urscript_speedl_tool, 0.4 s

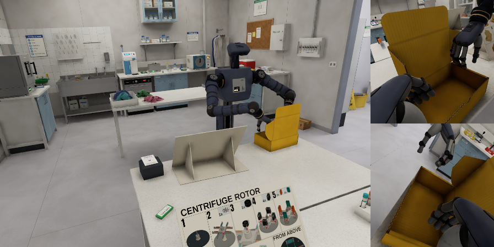R 509 607 1472, -2 100 7, 96 0 27, 40, tips 15 19 124, 21 74 125, 4 73 125, -12 74 122, -28 78 110. L 682 583 1621, -51 85 -13, -2 14 99, 60, tips 15 -9 124, 21 -84 125, 4 -84 125, -13 -85 121, -28 -88 109. Base. Camera 726, -2 34 94, 100 5 0

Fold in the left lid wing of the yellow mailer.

speedl(in_tool([-0.026, -0.061, 0.012, 0.03, 0.00, -0.25]), a=5) # right
rq_move(177) # right
set_thumb([0.000, 0.009, 0.000]) # right
set_index([0.000, -0.008, 0.000]) # right
set_middle([0.000, -0.008, 0.000]) # right
set_ring([0.000, -0.008, 0.000]) # right
set_little([0.000, -0.011, 0.000]) # right
speedl(in_tool([0.062, -0.025, 0.067, -0.19, -0.33, 0.26]), a=5) # left
rq_move(77) # left
set_thumb([0.000, 0.007, 0.000]) # left
set_index([0.000, -0.008, 0.000]) # left
set_middle([0.000, -0.008, 0.000]) # left
set_ring([0.000, -0.006, 0.000]) # left
set_little([0.000, -0.008, -0.002]) # left
set_base([0.000, 0.000, 0.000])
